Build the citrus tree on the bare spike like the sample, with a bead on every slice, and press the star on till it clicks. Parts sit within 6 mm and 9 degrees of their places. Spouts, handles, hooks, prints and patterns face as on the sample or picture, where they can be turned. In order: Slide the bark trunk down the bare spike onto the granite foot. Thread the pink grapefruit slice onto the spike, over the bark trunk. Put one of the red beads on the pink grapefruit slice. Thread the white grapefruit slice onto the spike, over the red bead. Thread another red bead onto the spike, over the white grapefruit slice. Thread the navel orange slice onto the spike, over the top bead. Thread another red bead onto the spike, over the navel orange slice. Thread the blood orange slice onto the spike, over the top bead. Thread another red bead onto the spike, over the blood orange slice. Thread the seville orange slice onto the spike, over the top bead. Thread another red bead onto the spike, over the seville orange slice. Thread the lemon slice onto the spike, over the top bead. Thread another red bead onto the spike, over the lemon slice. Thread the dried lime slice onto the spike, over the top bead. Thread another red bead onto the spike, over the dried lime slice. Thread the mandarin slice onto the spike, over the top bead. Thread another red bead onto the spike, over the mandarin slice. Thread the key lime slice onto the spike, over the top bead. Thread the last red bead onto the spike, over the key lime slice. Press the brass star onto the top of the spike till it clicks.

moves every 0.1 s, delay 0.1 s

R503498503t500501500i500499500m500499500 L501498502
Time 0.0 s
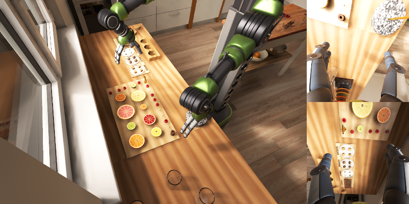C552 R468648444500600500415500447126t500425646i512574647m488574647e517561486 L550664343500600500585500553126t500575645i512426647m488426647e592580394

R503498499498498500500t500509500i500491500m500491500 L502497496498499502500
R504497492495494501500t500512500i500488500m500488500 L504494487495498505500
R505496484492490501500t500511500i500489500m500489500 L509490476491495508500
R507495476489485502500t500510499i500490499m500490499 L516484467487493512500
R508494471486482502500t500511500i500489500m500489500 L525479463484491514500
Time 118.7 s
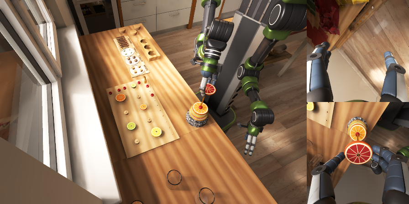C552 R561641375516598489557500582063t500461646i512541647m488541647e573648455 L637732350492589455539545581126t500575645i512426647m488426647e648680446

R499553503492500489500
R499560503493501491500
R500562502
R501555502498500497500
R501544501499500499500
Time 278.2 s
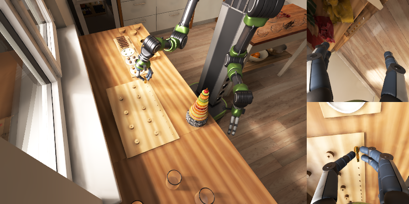C552 R489689443508600503592491539008t500487646i512512646m488513646e545666513 L623732380492589455540545580126t500575645i512426647m488426647e635680476

Rt500505500i500495500m500496500
Rt500501500i500495500m500496500
Rt500502499i500499499m500499500
R500498501t500506497i500497498m500497498
R501488501t500510496i500495497m500496498
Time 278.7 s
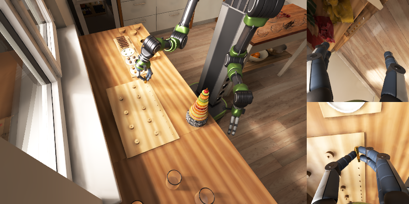C552 R489689443508600503592491539003t500489646i512509647m488510647e545666513 L623732380492589455540545580126t500575645i512426647m488426647e635680476

R502475499t500510495i500493497m500494497
R510461492t500509496
R520453483
R531451473t500508497
R538453466
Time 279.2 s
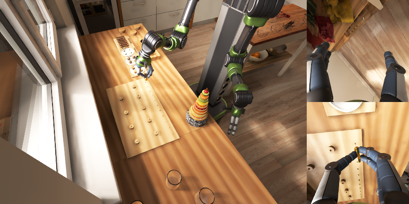C552 R492678440508600503592491539001t500491645i512509647m488511646e544662507 L623732380492589455540545580126t500575645i512426647m488426647e635680476

R543456462
R545457460
R546458459
R545458459
R545458460
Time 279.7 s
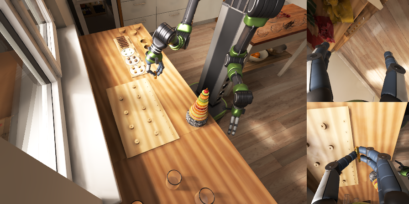C552 R506663426508600504592491538002t500491645i512509647m488510646e547655496 L623732380492589455540545580126t500575645i512426647m488426647e635680476

R545458460
R546458460
R546458460
R546458460
R546458460
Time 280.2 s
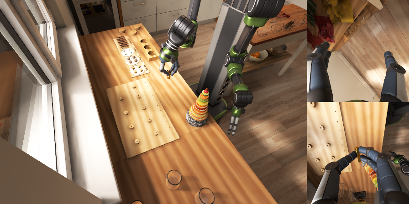C552 R523647410508600504592491538002t500491645i512509647m488510646e554642482 L623732380492589455540545580126t500575645i512426647m488426647e635680476

R546458460
R546458460
R546458460
R545459460
R544464462
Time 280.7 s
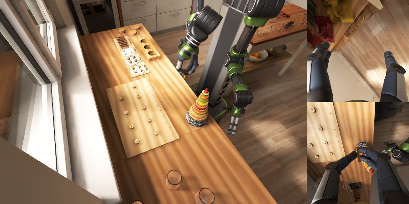C552 R543630393508600504592491538002t500491645i512509647m488510646e564619467 L623732380492589455540545580126t500575645i512426647m488426647e635680476

R542470464
R538479468
R532487472
R525493479
R519497485
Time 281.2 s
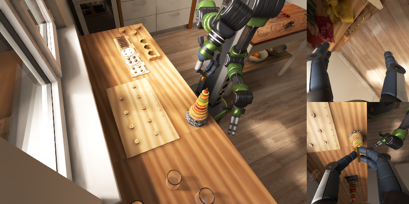C552 R556621380508600504592491538002t500491645i512509647m488510646e571602462 L623732380492589455540545580126t500575645i512426647m488426647e635680476

hold
R506499497
hold
hold
hold
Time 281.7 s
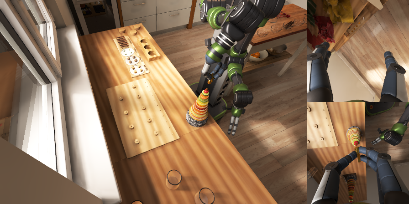C552 R561621376508600504592491538002t500491645i512509647m488510646e573594461 L623732380492589455540545580126t500575645i512426647m488426647e635680476

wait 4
R500499503
hold
hold
hold
R500507503501501500500t500511495i500490496m500491497
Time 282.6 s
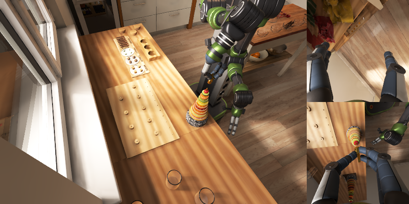C552 R561621376508600503592491538002t500491645i512509647m488510646e573595462 L623732380492589455540545580126t500575645i512426647m488426647e635680476

R500514503502502499500t500520488i500482491m500483492
R500519503t500530480i500474485m500475487
R500517502t500531479i500473485m500475486
R500515502t500530480i500473485
R500512502t500529481
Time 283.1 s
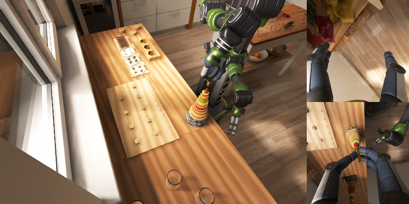C552 R561626376509599505592490537000t500493644i512509646m488510646e573597462 L623732380492589455540545580126t500575645i512426647m488426647e635680476

R500510502m500475486
R501509502
R501508502
R501506502
hold
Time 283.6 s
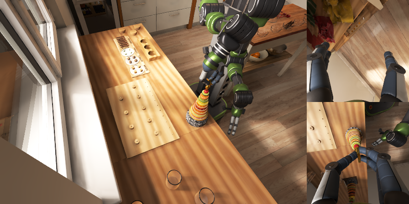C552 R561630376509599505592490537000t500493644i512509646m488510646e573599462 L623732380492589455540545580126t500575645i512426647m488426647e635680476

hold
R500500502
hold
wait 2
R500503502
R500508503
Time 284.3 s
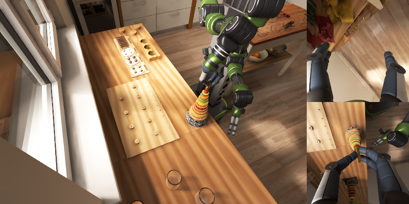C552 R561631376509599505592490537000t500493644i512509646m488510646e573600462 L623732380492589455540545580126t500575645i512426647m488426647e635680476

R500512503
R500514503
R501517503
R501521503
R501526503t500530480i500474486m500476487
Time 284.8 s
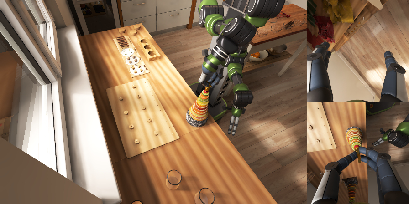C552 R561633376509600504592490537000t500493644i512508646m488509645e573602462 L623732380492589455540545580126t500575645i512426647m488426647e635680476

R501530503
R501534503
R501537503
R502537503
R500500499500500500500t500526484
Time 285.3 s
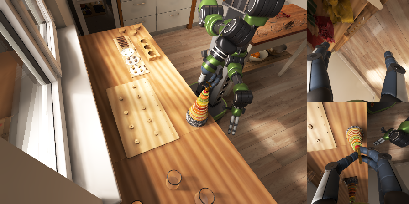C552 R560634376509600502593491537000t500496641i512511646m488512645e573602463 L623732380492589455540545580126t500575645i512426647m488426647e635680476

R499501498
hold
R500501499 L500499500
hold
R500501502
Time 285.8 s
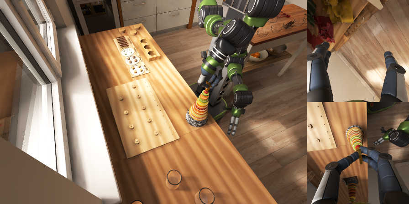C552 R560634375509600503592490537000t500496641i512512647m488513646e572602462 L623732380492589455540545580126t500575645i512426647m488426647e635680476

R500500502
L500500501
Rt500522487i500474487m500475489
Rt500517491i500478490m500480491
Rt500512495i500483493m500484494
